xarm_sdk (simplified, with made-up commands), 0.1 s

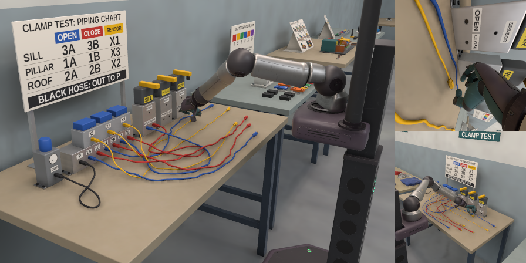R 698 -94 31, 6 -74 -67, 100 8 -1, 12, tips 17 28 107, 17 66 108, 6 43 74, -10 40 66, -21 39 59. Base. Camera -214 1517 671, 45 -82 -37, -87 -49 2
arm.set_servo_cartesian([698.3, -94.2, 31.4, -179.6, 47.9, 95.0])
arm.set_gripper_position(107)
arm.move_thumb(17.2, 27.7, 106.7)
arm.move_index(17.4, 66.4, 108.0)
arm.move_middle(6.5, 43.2, 74.1)
arm.move_ring(-9.8, 40.0, 65.9)
arm.move_little(-21.1, 38.9, 59.2)
base.move(0.0, 0.0, 0.0)

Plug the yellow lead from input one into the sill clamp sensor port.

arm.set_servo_cartesian([698.6, -93.5, 17.0, -180.2, 47.9, 87.9])
arm.set_gripper_position(108)
arm.move_thumb(17.1, 27.6, 106.7)
arm.move_index(16.7, 66.3, 108.0)
arm.move_middle(6.5, 43.2, 74.2)
arm.move_ring(-9.9, 39.8, 66.3)
arm.move_little(-20.6, 39.1, 58.8)
base.move(0.1, -0.1, 0.0)
